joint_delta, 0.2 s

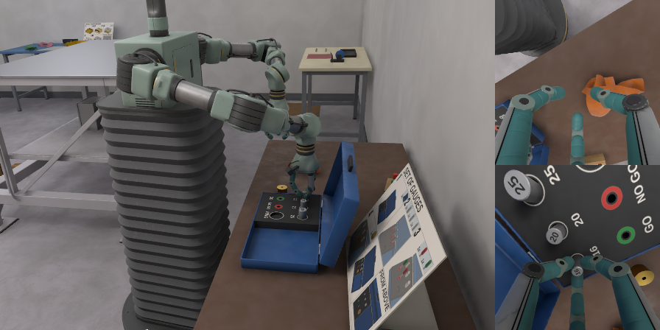R joints 77 11 -107 76 -121 81 99, 522 -33 58, 0 -1 -100, -58 81 0, 11, tips 0 -14 146, 12 6 146, -11 6 146. L joints 79 56 -97 130 -135 98 143, 366 246 160, 0 0 -100, -14 99 0, 42, tips 0 29 147, 25 -14 147, -25 -14 146. Torso joints 466. Base. Camera 727 -1310 735, -28 87 -40, 96 29 -4

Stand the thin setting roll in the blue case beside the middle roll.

R497499499496500499498489t500507497i491494495m509495495 Lt500500500i500500500m501500500 B500500500
